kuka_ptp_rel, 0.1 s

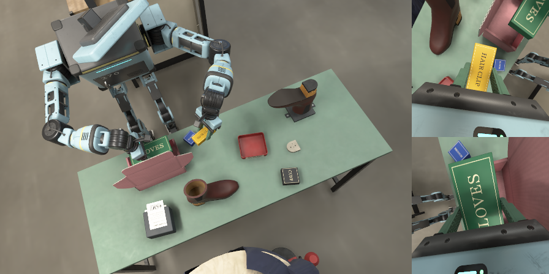R joints 112 15 -77 77 -87 84 -29, 563 9 167, -1 35 -94, 100 1 0, 84. L joints 116 44 -71 76 -82 91 -37, 613 265 232, 12 -34 -93, -94 -33 0, 44. Torso joints 412. Base. Camera 1157 187 1376, -42 6 -91, 36 93 -10

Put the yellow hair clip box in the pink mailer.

R: PTP_REL {A1 -1.13, A2 -0.11, A3 -0.43, A4 -1.30, A5 -0.65, A6 -0.94, A7 -1.47}
R: GRIP(82.0)
L: PTP_REL {A1 -0.96, A2 0.56, A3 -0.08, A4 5.03, A5 -0.48, A6 -1.39, A7 4.13}
L: GRIP(42.0)
